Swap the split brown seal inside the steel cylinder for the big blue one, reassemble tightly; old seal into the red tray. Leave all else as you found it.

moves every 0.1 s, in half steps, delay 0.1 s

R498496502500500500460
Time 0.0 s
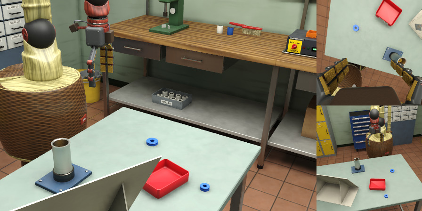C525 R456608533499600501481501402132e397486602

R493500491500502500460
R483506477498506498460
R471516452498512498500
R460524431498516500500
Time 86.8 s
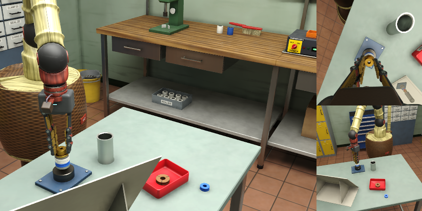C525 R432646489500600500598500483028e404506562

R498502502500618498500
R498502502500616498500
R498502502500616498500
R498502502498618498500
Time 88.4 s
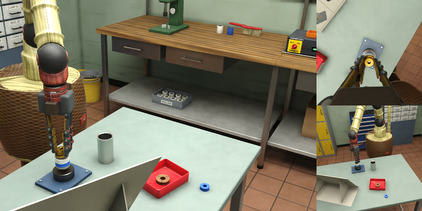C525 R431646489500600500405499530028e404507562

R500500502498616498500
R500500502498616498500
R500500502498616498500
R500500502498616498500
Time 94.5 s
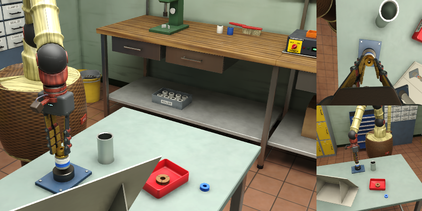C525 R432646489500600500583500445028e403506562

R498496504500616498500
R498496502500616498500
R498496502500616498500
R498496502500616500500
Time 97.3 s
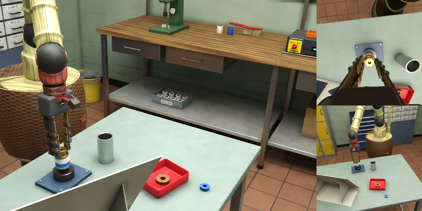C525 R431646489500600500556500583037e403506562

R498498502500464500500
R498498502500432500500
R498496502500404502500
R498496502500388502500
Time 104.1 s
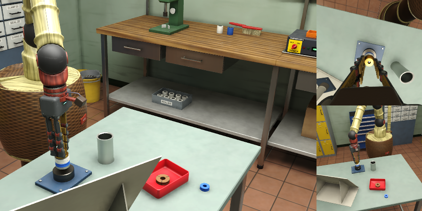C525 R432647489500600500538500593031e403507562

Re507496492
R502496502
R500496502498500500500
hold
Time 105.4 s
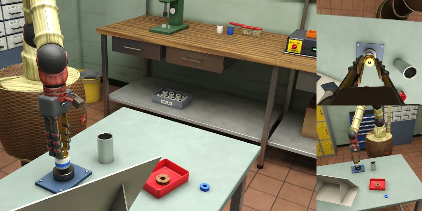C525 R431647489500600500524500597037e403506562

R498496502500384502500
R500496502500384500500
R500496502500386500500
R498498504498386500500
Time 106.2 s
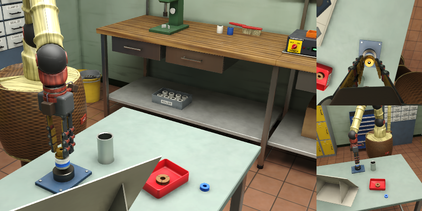C525 R431647489500600500404500528037e403506562

R498496504500386500500
R498496502500386500500
R498496502498384500500
R498496502498384502500
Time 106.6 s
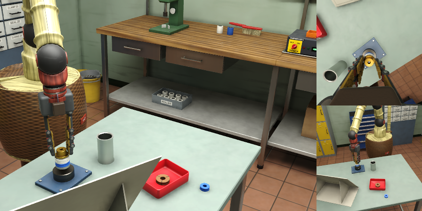C525 R431647489500600500414500450037e403506562

R500496504500384502500
R500496504500386502500
R498498502500386500500
R498496502500384500500
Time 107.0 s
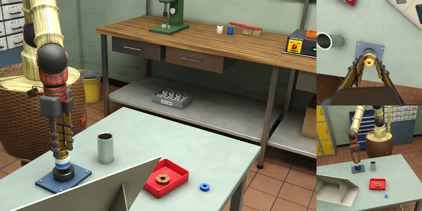C525 R432647489500600500478500402037e404506562

R498496502500384500500
R500496502498384500500
R498498502498386502500
R498496504498386502500
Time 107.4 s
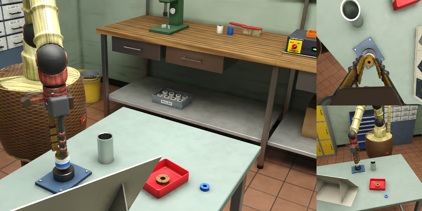C525 R432647489500600500565500424037e404506562

R498496504500384500500
R500496502500384500500
R498496502500392500500
R498496502500430500500
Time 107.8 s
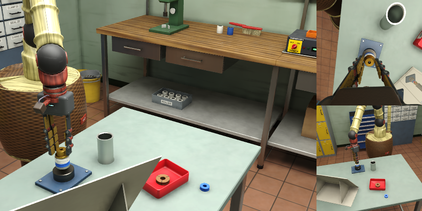C525 R431647489500600500599500485037e403506562

R498496502500472500500
hold
R500496502498500500482
hold
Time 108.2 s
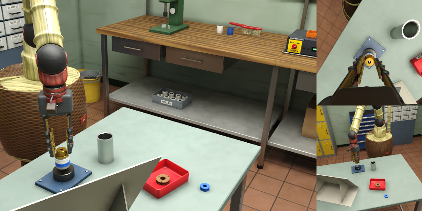C525 R431647489500600500599500516037e403507562

R498496504
hold
hold
hold
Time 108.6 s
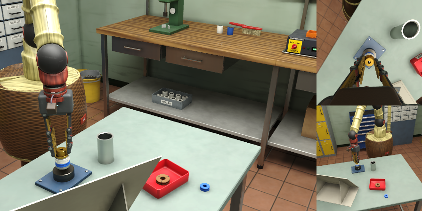C525 R432647489500600499599500516029e403506562

hold
hold
R498498502500504500500
R498498502500516500500
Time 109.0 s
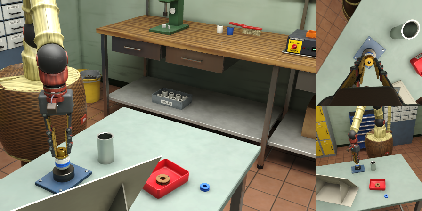C525 R432647489500600500599500516028e403506562

R496498502500536500500
R496498502500568500500
R496498502500596500500
R498498502500612498500
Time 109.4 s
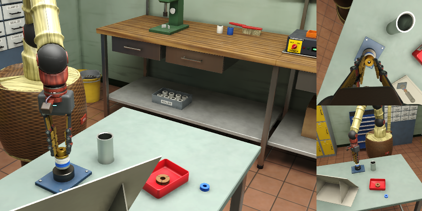C525 R432647489500600499598500482028e404506562

R498498502500616498500
R498498502500618498500
R498498502500616498500
R498498502500616498500
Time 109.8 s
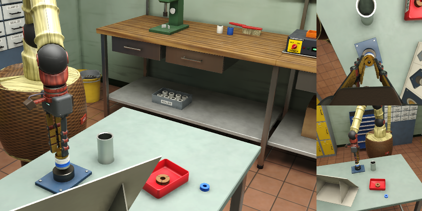C525 R432647489500600500562500422028e404507562

R498498502500616498500
R498498502500616498500
R498498502500614498500
R498498502500614498500
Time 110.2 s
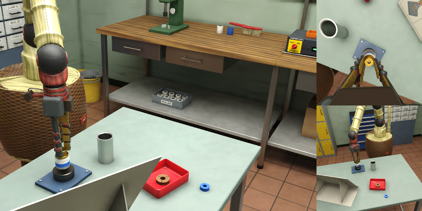C525 R431647489500600500475500403028e404507562

R500498502500616498500
R500498502500616498500
R500498500500616498500
R498496500500616498500
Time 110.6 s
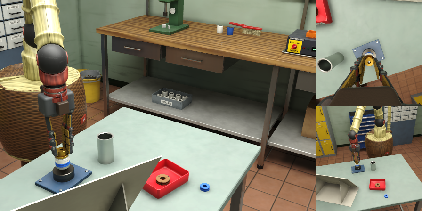C525 R431647489500600500412500452028e404507562

R498496500500616498500
R498496500498616498500
R498496500498616498500
R498496500498616498500
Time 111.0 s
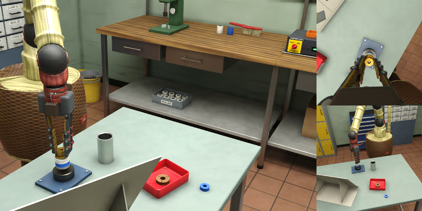C525 R432647489500600500405499531028e404507562

R498496500498614498500
R498496500498614498500
R498496500498616498500
R496496500498616498500
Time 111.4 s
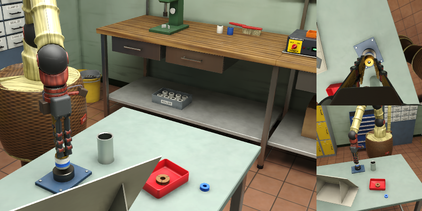C525 R432647489500600501448499586028e404507562

R496496500498616500510
R496496500498616500508
R496496500498608500500
R496496502498570500500
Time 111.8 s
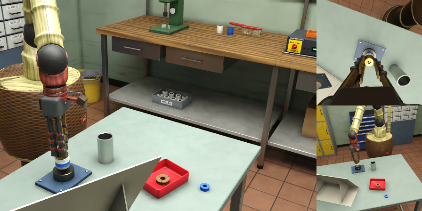C525 R432647489500600500528500596028e404507562

R498496502498528500500
R500496502
R500496502500500500500
hold
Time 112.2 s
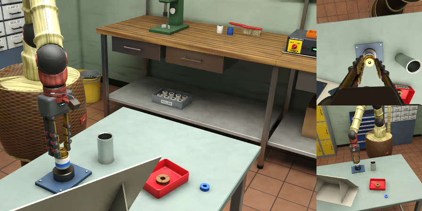C525 R431647489500600500556500583037e403507562

hold
R498496504500484500500
R498498504500464500500
R498498502500432500500
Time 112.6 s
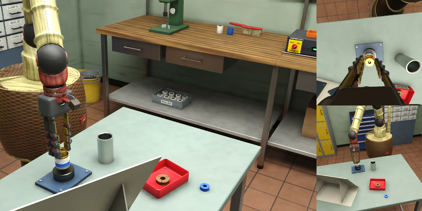C525 R431647489500600500553500585037e403507562

R498498502500404500500
R498496502498388502500
R498496502498386502500
R500496504500386500500
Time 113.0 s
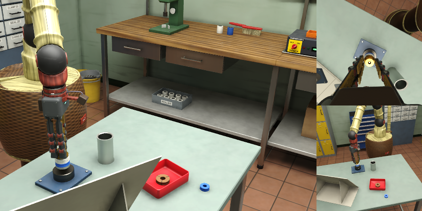C525 R431647488500600499485501599037e404507562

R500496504500386500500
R498496502500386502500
R498496502500386502500
R498496502500386502500
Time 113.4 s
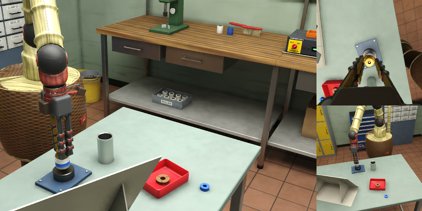C525 R431647489500600500424500565037e404507562

R498496502500386500500
R498496502500386500500
R498496502500386500500
R498498502498386502500
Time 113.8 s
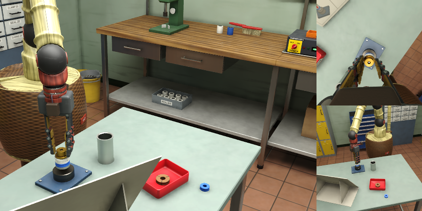C525 R431647489500600500402500480037e403507562

R500498502498386502500
R500496504500386502500
R498496504500386500500
R498496502500386500500
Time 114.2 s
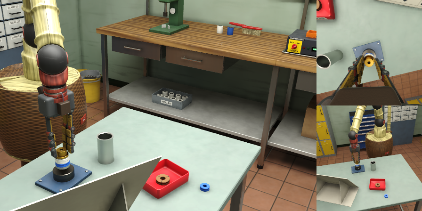C525 R432647489500600500439500421037e404507562

R498496502500386500500
R500496502500386502500
R498498502498386502500
R498496502498386500500
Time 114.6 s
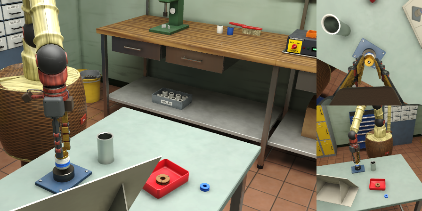C525 R432647489500600500525500403037e404507562

R498496504500386500500
R498496504500386502500
R500496502500392502500
R500496502500430500500
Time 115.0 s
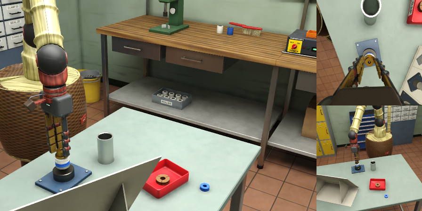C525 R431647489500600500582500443037e404507562

hold
hold
R498496502498500500483
hold
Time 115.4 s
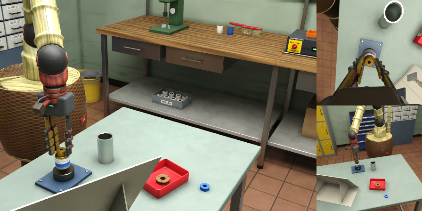C525 R432647489500600500596500470037e404507562

hold
hold
hold
hold
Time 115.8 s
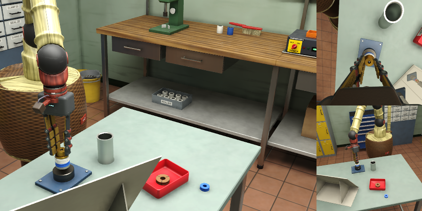C525 R432647489500600499596500471029e404507562

hold
hold
R498496502500504500500
R498496502500516500500
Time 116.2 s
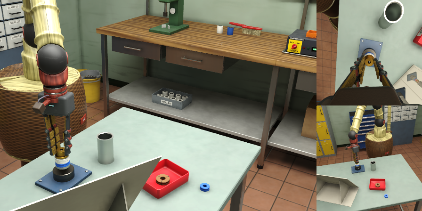C525 R432647489500600499595500470029e404507562

R498498502500534500500
R498498502500566498500
R498498502500596498500
R498498502500612498500
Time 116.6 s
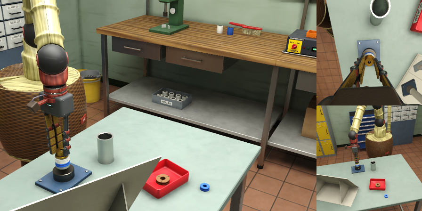C525 R431647489500600500574500433029e404507562

R498498502500614498500
R500498502500614498500
R500498502500614498500
R500496502500614498500
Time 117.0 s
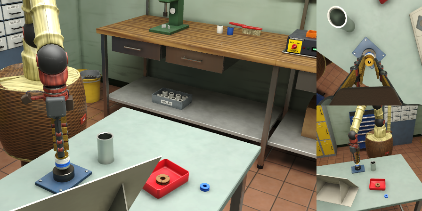C525 R431647489500600500502500400029e404507562

R500496502500614498500
R500496500500614498500
R500496500500614498500
R498496500500614498500
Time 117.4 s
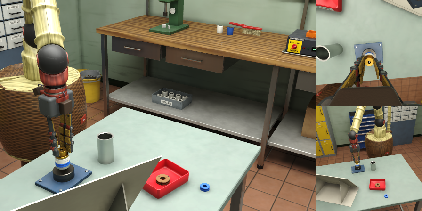C525 R431647489499600500437500423029e404507562

R498496500500616498500
R498496500498616498500
R498496500498614498500
R498496500498614498500
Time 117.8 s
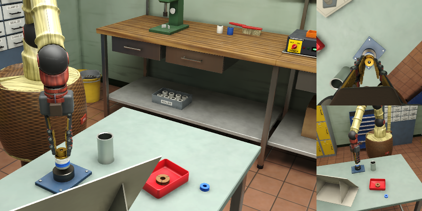C525 R432647489499600500400499503029e404507562

R498496500498614498500
R498496500498614498500
R496496500498614498500
R496496500498614498500
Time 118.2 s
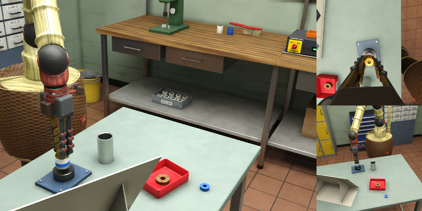C525 R432647489500600501426499567029e404507562

R496496500498614498500
R498496500498616500500
R498496500500616500500
R498496502500616500500
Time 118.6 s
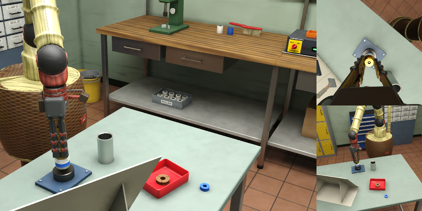C525 R432647489500600500507500600029e404507562

R498496500498610498510
R498496500498572500508
hold
R498496500500506500500
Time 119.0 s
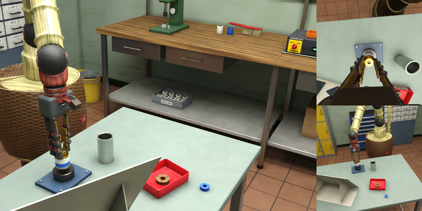C525 R432647489500600500555500583029e404507562

hold
hold
hold
hold
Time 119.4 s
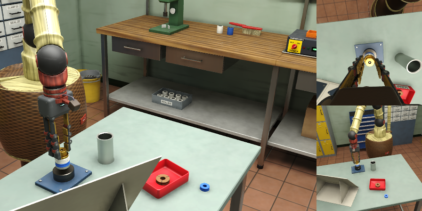C525 R431647488500600500556500583037e404507562

hold
R498486502500478500535
R500474504500452500500
R505458510498424500500
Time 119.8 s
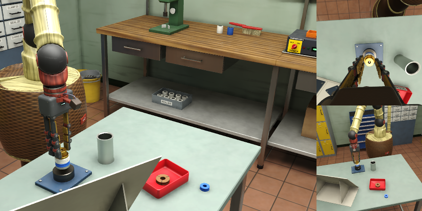C525 R432645489500600500543500590037e403506563

R515450521498404500500
R530456534500392502500
R541474547500390502500
R549490553500390502500
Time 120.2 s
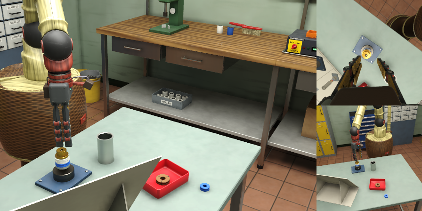C525 R437637495500600499472501596063e404501570

R549496553502390500500
R551496553502390500500
R549498553500390500500
R549500553500390500500
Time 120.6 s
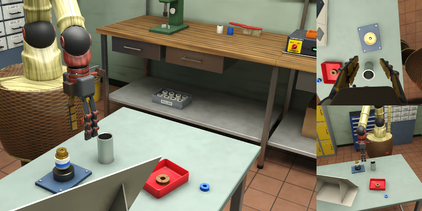C525 R447638504500600500417500556072e407500574

R549500553500390500500
R545506551500390500500
R539512545500392500500
R528518532500392500500
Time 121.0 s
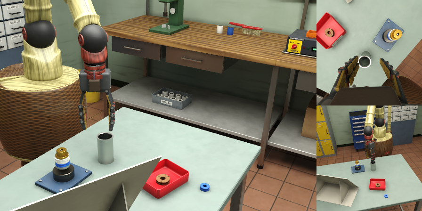C525 R458639515500600499404500472072e411500579

R519522519500394500500
R507518511500412500500
R502512506500436500500
R500502504500464500500
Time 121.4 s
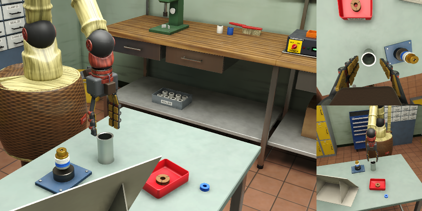C525 R460643517500600500435500424072e414501578

Re511500489
hold
R498498502
R498502502
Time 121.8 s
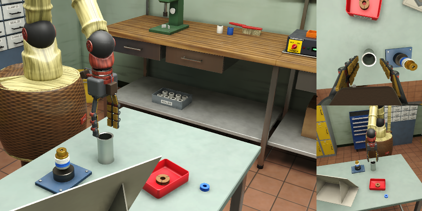C525 R461644517500600500444500417072e414501578

R498516504
R498536506
R498558506
R500566502500500500472
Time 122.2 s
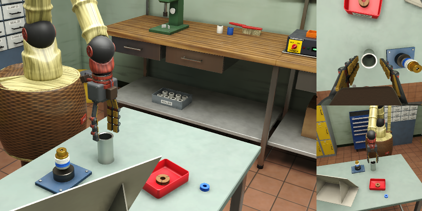C525 R460651518500600500443500418072e417504574

R500552502
R498532502
R498510504
hold
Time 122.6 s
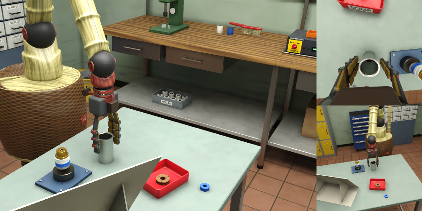C525 R460660518500600500443500418072e420508571

hold
hold
hold
hold
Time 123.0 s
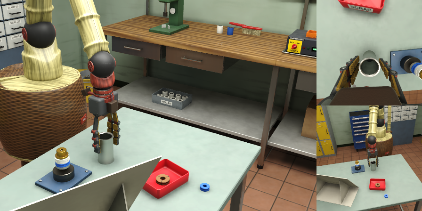C525 R460660518500600500443500418063e420508571

hold
R498496502
hold
hold
